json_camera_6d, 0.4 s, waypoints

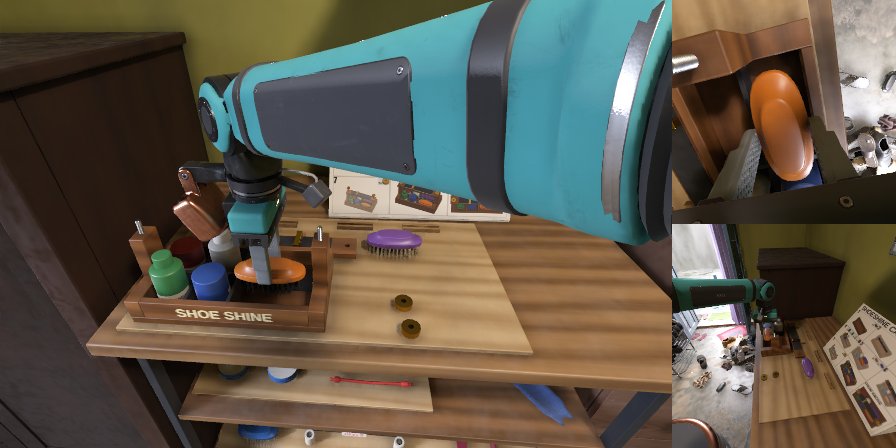R -100 59 515, 1 83 56, -8 55 -83, 44. Camera 1245, -1 -83 -55
{"arm": {"position": [-0.100, 0.059, 0.515], "rotation": [0.996, 0.037, -0.076, -0.084, 0.554, -0.828], "gripper": 0.044}}

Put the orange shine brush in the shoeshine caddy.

{"arm": {"position": [-0.100, 0.072, 0.523], "rotation": [0.996, 0.038, -0.075, -0.084, 0.554, -0.828], "gripper": 0.035}}
